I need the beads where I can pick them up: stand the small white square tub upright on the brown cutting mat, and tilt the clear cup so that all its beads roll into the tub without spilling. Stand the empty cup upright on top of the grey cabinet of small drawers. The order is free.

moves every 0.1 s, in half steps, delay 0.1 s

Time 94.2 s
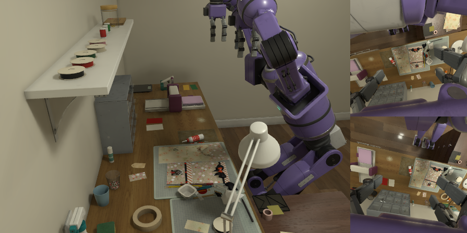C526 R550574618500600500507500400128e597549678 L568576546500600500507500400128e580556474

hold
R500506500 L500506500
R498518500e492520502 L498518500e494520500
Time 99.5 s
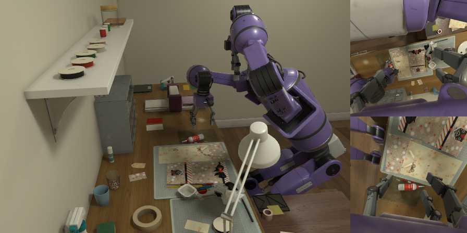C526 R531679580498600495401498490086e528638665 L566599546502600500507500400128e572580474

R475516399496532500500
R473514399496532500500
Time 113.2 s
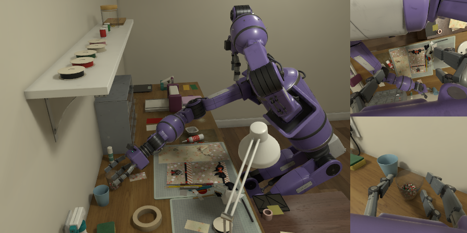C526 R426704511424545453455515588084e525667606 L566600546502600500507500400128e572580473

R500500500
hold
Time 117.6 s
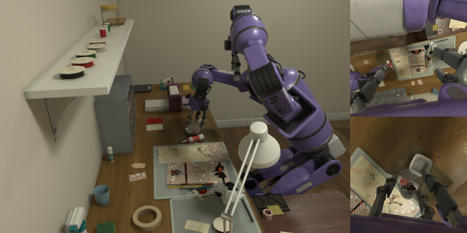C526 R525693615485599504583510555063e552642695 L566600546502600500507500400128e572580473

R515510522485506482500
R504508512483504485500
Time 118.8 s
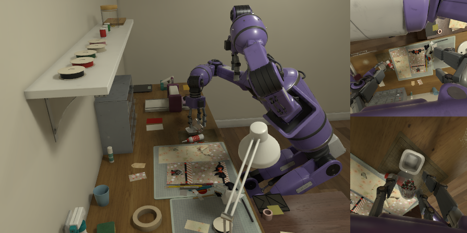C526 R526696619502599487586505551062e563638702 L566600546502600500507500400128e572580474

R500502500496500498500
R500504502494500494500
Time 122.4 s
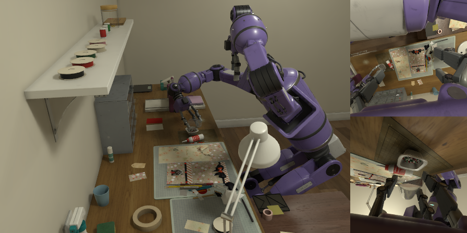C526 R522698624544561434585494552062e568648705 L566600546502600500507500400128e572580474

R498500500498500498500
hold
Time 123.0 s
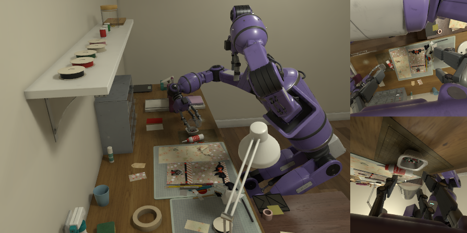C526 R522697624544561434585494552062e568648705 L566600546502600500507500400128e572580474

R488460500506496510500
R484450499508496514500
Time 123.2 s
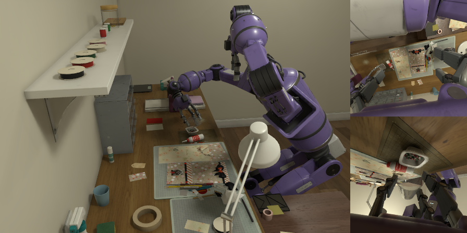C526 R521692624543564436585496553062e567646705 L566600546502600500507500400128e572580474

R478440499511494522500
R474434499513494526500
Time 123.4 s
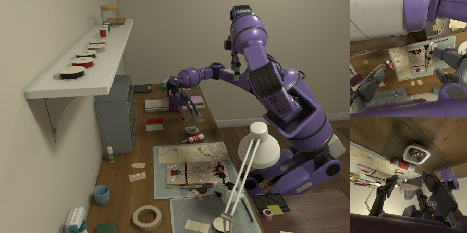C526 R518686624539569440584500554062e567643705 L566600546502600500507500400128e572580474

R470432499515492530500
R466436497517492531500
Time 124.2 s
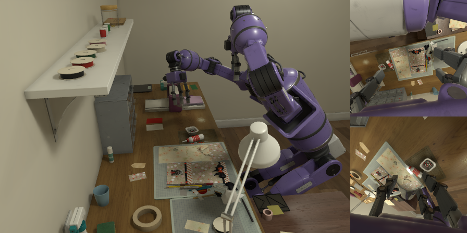C526 R500656623504594465569523568062e555634697 L566600546502600500507500400128e572580474

R450444498515490532500
R450446498515490532500
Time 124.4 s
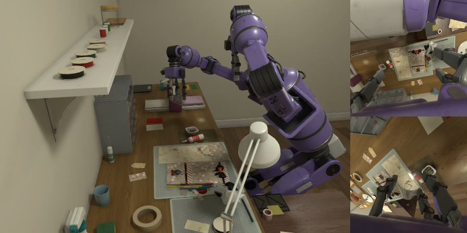C526 R496651623496595469565526571062e551632694 L566600546502600500507500400128e572580474

R448446496517492531500
R448448496517492531500e477468475
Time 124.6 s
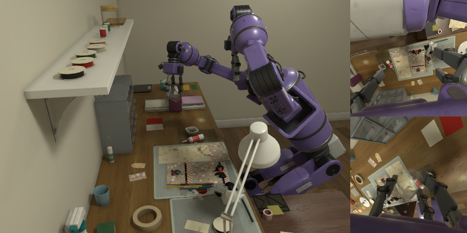C526 R490645622486596475559528575062e548630691 L566600546502600500507500400128e572580474

R446448496515492532500e485462480
R444450498515492532500e487470476
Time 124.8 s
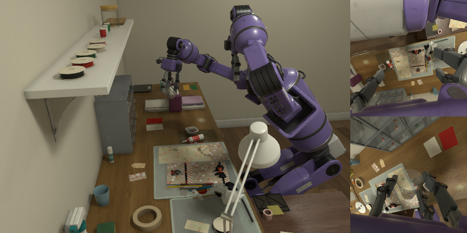C526 R482638622473594481552531580062e546626688 L566599546502600500507500400128e572579473

R440452498517492531500e481476475
R438454496517492531500
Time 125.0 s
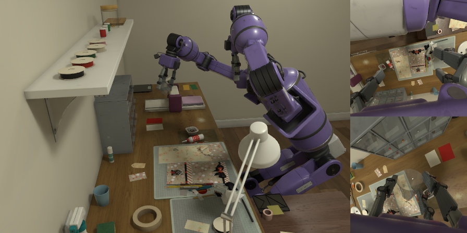C526 R476632622462592487546531583062e544623685 L566600546502600500507500400128e572580474

R438456496515492534500
R438458498515492534500
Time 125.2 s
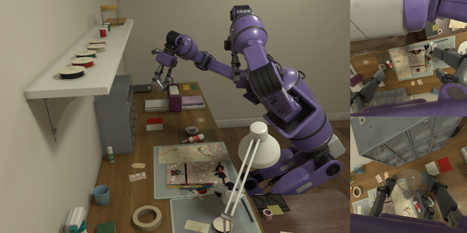C526 R470629621454588490541531586062e542621683 L566600546502600500507500400128e572580474

R436460498515492532500
R434462496517492531500
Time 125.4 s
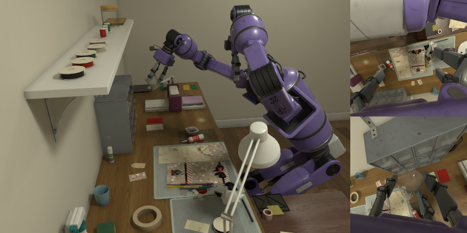C526 R463624621444583493534530589062e540620680 L566599546502600500507500400128e572580474

R432468496517492531500
R430468498515490534500
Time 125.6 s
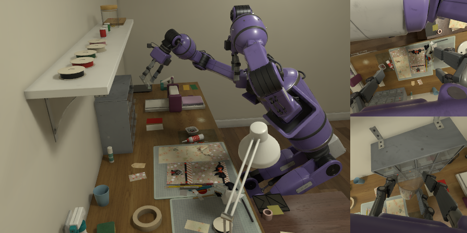C526 R456620621435576497528528592062e539620678 L566600546502600500507500400128e572580474

R430472498515490534500
R428478498517492531500
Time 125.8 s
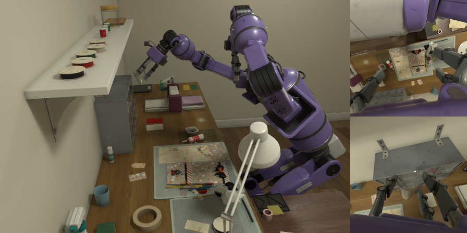C526 R448616621426568498521525594062e538620677 L566599546502600500507500400128e572580474

R426484497517492531500
R424490497515492530500
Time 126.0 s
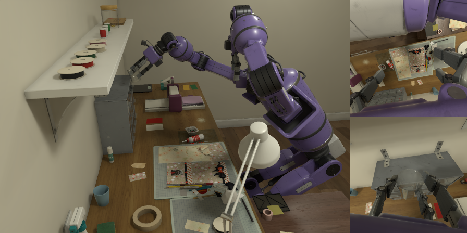C526 R438614620418557501515520597062e536621675 L566600546502600500507500400128e572580474

R424504501511492526500
R426516501509494522500
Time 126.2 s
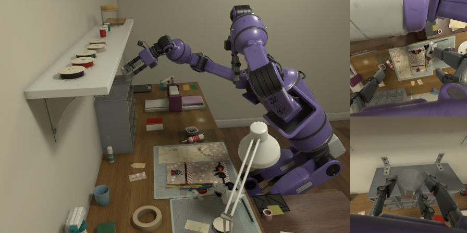C526 R432613620414551501511518598062e535623674 L566600546502600500507500400128e572580474

R434530500506496514500
R446536500502498508500e490516488
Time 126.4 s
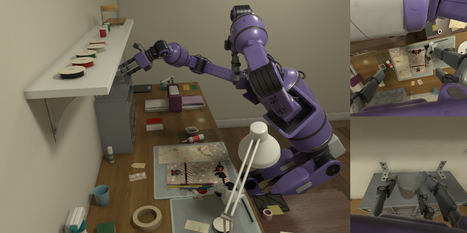C526 R424616620411546501509515598062e533626672 L566600546502600500507500400128e572580474

R464538499
R480536501500500502500
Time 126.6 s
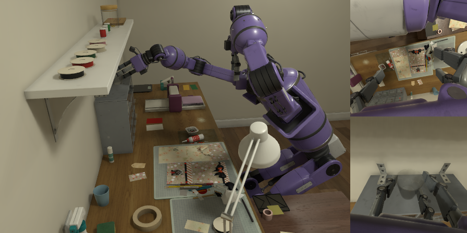C526 R419621620411545501508515598062e532627671 L566600546502600500507500400128e572580474

R490530500
R496520500
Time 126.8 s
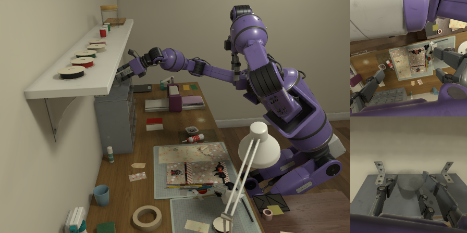C526 R419624620410544501508515598062e532629671 L566600546502600500507500400128e572580473

hold
hold
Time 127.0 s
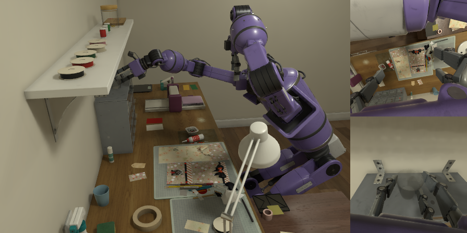C526 R419624620410544501508515598062e532629671 L566600546502600500507500400128e572580473

hold
R500500500500500500524
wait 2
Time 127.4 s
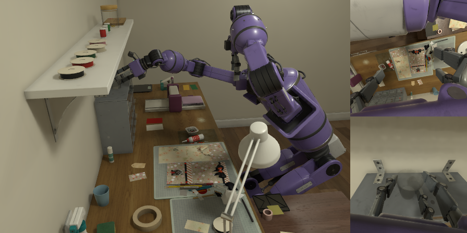C526 R419624620410544501508515598062e532629671 L566600546502600500507500400128e572580473

hold
hold
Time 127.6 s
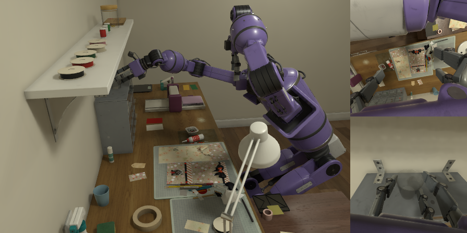C526 R419624620410544501508515598074e532629671 L566600546502600500507500400128e572580473

hold
R502500500
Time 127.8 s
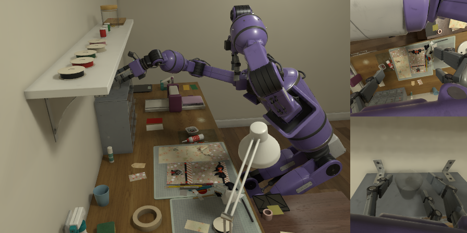C526 R419624620410544501508515598086e532629671 L566600546502600500507500400128e572580473

R510496500
R520490501
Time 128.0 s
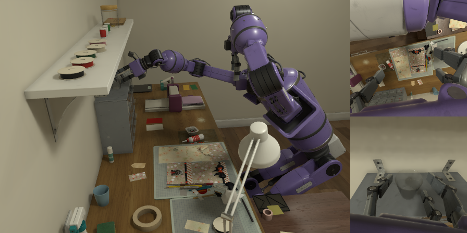C526 R420624620410544501508515598086e532629672 L566600546502600500507500400128e572580473

R536482501
R550476500
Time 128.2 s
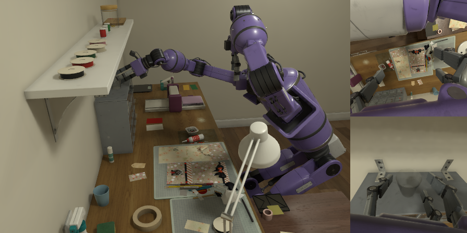C526 R423622620410544501508515598086e534628674 L566600546502600500507500400128e572580473

R560470498
R568466500
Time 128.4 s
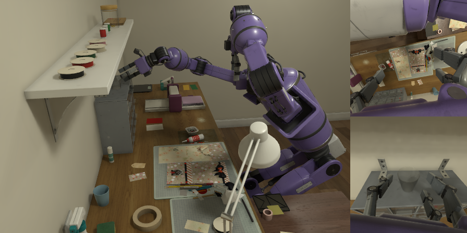C526 R430619620410544501508515598086e536627677 L566600546502600500507500400128e572580473

R568466500
R560470500
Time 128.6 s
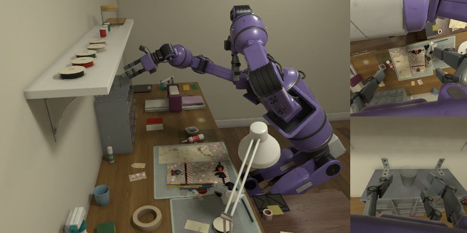C526 R439614620410544501508515598086e539625680 L566600546502600500507500400128e572580473

R546476498e518480513
R534482499
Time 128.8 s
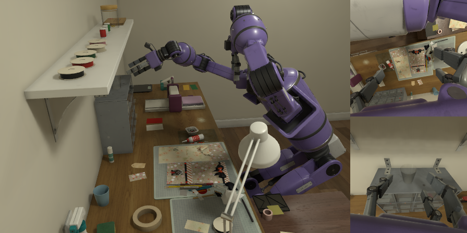C526 R443612620410544501508515598086e541623682 L566599546502600500507500400128e572580473

R518492499
R506498500
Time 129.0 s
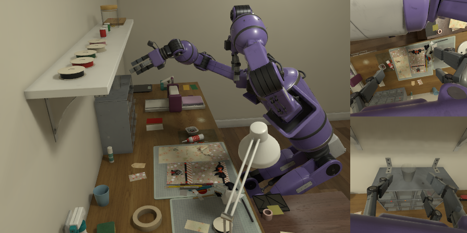C526 R446611620410544501508515598086e541622682 L566600546502600500507500400128e572580473

hold
hold
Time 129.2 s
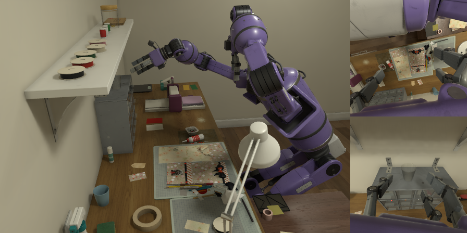C526 R445611620410544501508515598086e541622682 L566600546502600500507500400128e572580473

hold
hold
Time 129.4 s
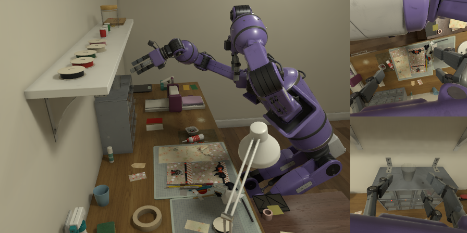C526 R446611620410544501508515598086e541622682 L566600546502600500507500400128e572580473

hold
hold
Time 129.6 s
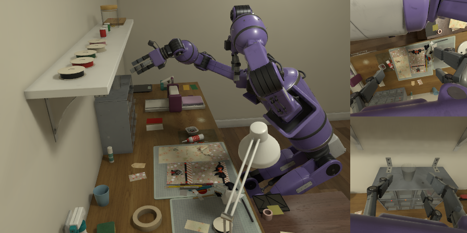C526 R445611620410544501508515598086e541622682 L566600546502600500507500400128e572580473

hold
hold
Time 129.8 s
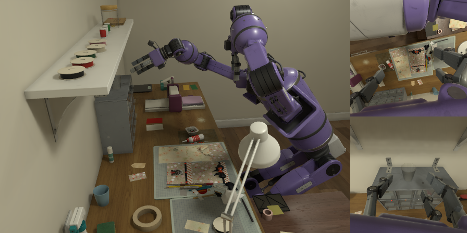C526 R446611620410544501508515598086e541622682 L566600546502600500507500400128e572580473

hold
hold
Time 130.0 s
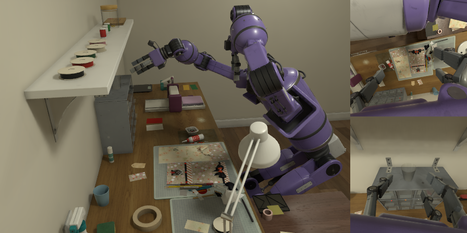C526 R446611620410544501508515598086e541622682 L566600546502600500507500400128e572580473

done
